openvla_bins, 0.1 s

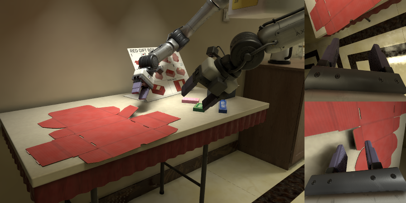R -56 -33 1070, -23 86 -45, -56 -50 -66, 40. L 119 -14 663, -57 61 55, 81 51 29, 64. Base. Camera 338, 1 -96 -27

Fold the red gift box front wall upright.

127 128 128 127 127 127 109 128 128 128 128 128 128 174 128 128 128
